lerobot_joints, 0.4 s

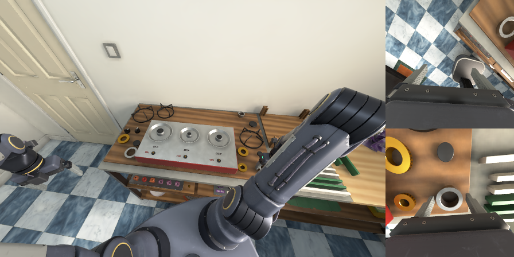R joints 47 18 -18 118 -7 27 -33, 208 -506 861, 0 0 -100, -43 -91 0, 78. L joints 4 10 -22 100 -16 62 -9, 382 409 1028, 0 0 -100, 17 -99 0, 110. Torso joints 534. Base. Head -18 49. Camera 46 -25 1545, 62 -21 -75, -32 -95 0
{"right_j1.pos": 46.9, "right_j2.pos": 17.8, "right_j3.pos": -18.4, "right_j4.pos": 117.7, "right_j5.pos": -7.1, "right_j6.pos": 27.3, "right_j7.pos": -32.7, "right_grip.pos": 71, "left_j1.pos": 3.9, "left_j2.pos": 10.1, "left_j3.pos": -22.0, "left_j4.pos": 100.4, "left_j5.pos": -16.3, "left_j6.pos": 62.4, "left_j7.pos": -8.8, "left_grip.pos": 100, "t1.pos": 533.7, "forward.pos": 0.0, "left.pos": 0.0, "turn_left.pos": 0.0, "pan.pos": -18.4, "tilt.pos": 48.8}

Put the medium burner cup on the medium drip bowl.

{"right_j1.pos": 47.1, "right_j2.pos": 18.4, "right_j3.pos": -18.4, "right_j4.pos": 117.7, "right_j5.pos": -7.0, "right_j6.pos": 26.7, "right_j7.pos": -32.7, "right_grip.pos": 35, "left_j1.pos": 3.9, "left_j2.pos": 10.1, "left_j3.pos": -22.0, "left_j4.pos": 100.4, "left_j5.pos": -16.4, "left_j6.pos": 62.4, "left_j7.pos": -8.8, "left_grip.pos": 100, "t1.pos": 533.7, "forward.pos": -0.1, "left.pos": 0.1, "turn_left.pos": 0.0, "pan.pos": -18.3, "tilt.pos": 48.8}
